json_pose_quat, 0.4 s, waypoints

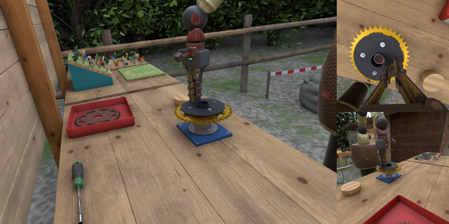R 709 78 127, 1 0 -100, 74 -67 1, 7. Base. Camera 715 882 435, 12 -90 -41, -99 -10 -8
{"arm": {"position": [0.709, 0.078, 0.127], "rotation": [0.003, 0.914, 0.406, 0.003], "gripper": 0.007}, "base": [0.000, 0.000, 0.000]}

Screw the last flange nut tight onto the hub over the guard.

{"arm": {"position": [0.711, 0.078, 0.127], "rotation": [0.001, 0.988, 0.155, 0.004], "gripper": 0.019}}
